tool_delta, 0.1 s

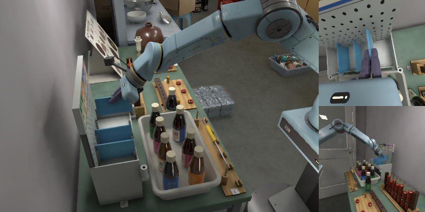R -157 469 653, -74 65 -16, -20 1 98, 3. Base. Camera 726, -1 61 79, 100 2 0

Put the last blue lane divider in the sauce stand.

R499500505500500500497 B500500500
